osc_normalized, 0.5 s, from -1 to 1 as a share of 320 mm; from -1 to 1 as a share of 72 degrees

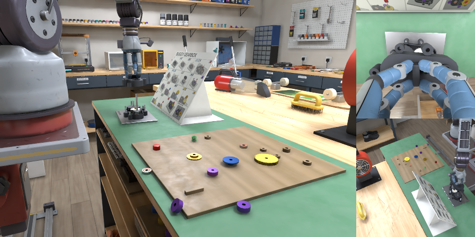R 551 472 179, 1 -2 -100, -3 -100 2, 6, tips 18 -10 146, 18 12 146, -18 12 146, -18 -10 146. Base. Camera 288 -566 289, 39 88 -27, 91 -41 0

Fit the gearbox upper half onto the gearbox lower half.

[-0.003, 0.007, -0.062, 0.001, 0.000, -0.022, 1.00, 0.000, -0.004, 0.002, 0.000, 0.000, 0.000, 0.000, 0.000, 0.000, 0.000, -0.001, 0.005, 0.000, 0.000, 0.000]
